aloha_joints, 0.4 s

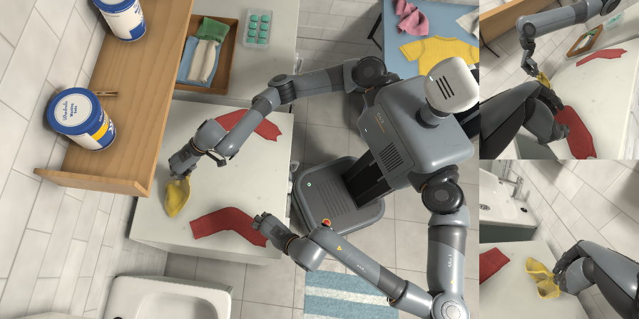R joints 56 33 -32 78 36 -73 30, 757 -160 1022, 9 2 -100, 99 12 10, 0, tips 17 44 121, 24 58 124, 6 58 124, -13 53 121. L joints 58 76 -57 122 93 -40 -8, 551 100 994, 9 -16 -98, -45 87 -19, 29, tips 17 -24 124, 26 -70 124, 6 -70 124, -15 -70 121. Torso joints 637. Base. Camera 692 213 2095, -11 -31 -94, -94 34 0
[1.006, 1.330, -0.995, 2.121, 1.624, -0.697, -0.136, 0.31, 0.017, -0.024, 0.124, 0.026, -0.070, 0.124, 0.006, -0.070, 0.124, -0.015, -0.070, 0.121, 0.984, 0.577, -0.561, 1.366, 0.628, -1.279, 0.529, 0.00, 0.017, 0.044, 0.121, 0.024, 0.058, 0.124, 0.006, 0.058, 0.124, -0.013, 0.053, 0.121, 0.637, 0.000, 0.000, 0.000]

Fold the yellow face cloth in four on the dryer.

[1.006, 1.330, -0.995, 2.122, 1.623, -0.697, -0.135, 0.31, 0.017, -0.024, 0.124, 0.025, -0.069, 0.124, 0.006, -0.070, 0.124, -0.014, -0.069, 0.121, 0.970, 0.649, -0.476, 1.564, 0.719, -1.428, 0.494, 0.00, 0.020, 0.066, 0.110, 0.024, 0.042, 0.118, 0.006, 0.050, 0.120, -0.013, 0.054, 0.121, 0.637, 0.000, 0.000, 0.000]
